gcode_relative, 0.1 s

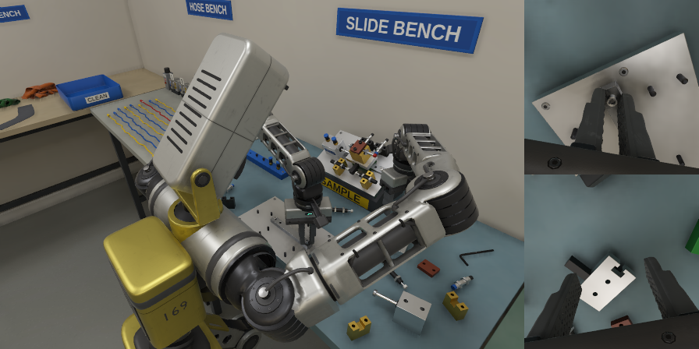R 540 -140 87, 0 0 -100, 95 -32 0, 62. L 308 -31 42, 0 0 -100, -79 62 0, 14. Base. Camera -136 -461 659, 49 67 -55, 78 -62 -6

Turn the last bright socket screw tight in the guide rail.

T2 G91 G1 X-0.5 Y0.1 Z-0.1 A0.0 B0.0 C1.4 S13.8
